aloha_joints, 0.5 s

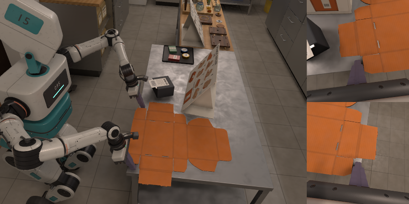R joints 111 37 -117 97 -91 61 51, 569 -179 26, 34 5 -94, 15 -99 0, 0. L joints 104 51 -105 113 -102 76 72, 506 235 26, 33 5 -94, 15 -99 0, 0. Torso joints 214. Base. Camera 760 -807 1023, -13 73 -67, 97 22 5
[1.817, 0.894, -1.837, 1.970, -1.786, 1.327, 1.258, 0.00, 1.935, 0.653, -2.039, 1.695, -1.588, 1.069, 0.892, 0.00, 0.214, 0.000, 0.000, 0.000]

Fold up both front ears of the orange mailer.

[1.762, 0.982, -1.791, 1.990, -1.765, 1.185, 1.233, 0.00, 1.879, 0.729, -1.984, 1.695, -1.515, 0.987, 0.840, 0.00, 0.214, 0.000, 0.000, 0.000]
